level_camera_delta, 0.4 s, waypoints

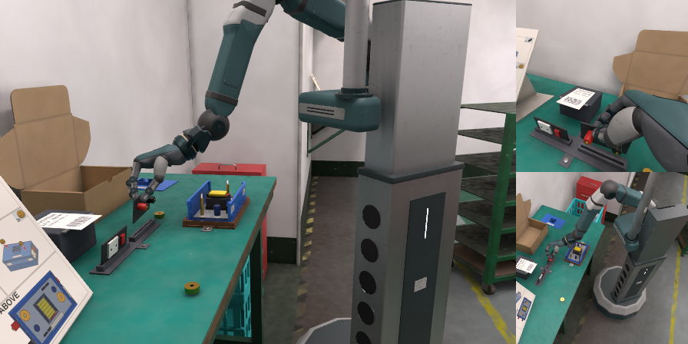R -262 283 866, -21 80 -56, -98 -14 16, 0, tips 15 41 124, 21 54 125, 4 56 125. Base. Camera 376, 0 26 97, 100 1 0

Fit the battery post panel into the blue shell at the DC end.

R489435523500504500500t501510496i499491496m500497498 B500500500
